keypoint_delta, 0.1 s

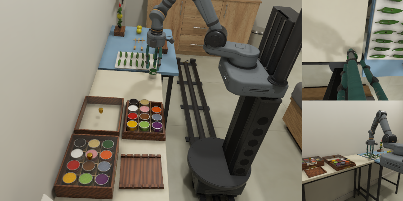R 68 724 1307, 0 100 0, -71 0 70, 54. Base. Camera 802, 4 60 80, 100 -7 0

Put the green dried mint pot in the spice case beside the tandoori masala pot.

R500505499500499501500499501 B500500500
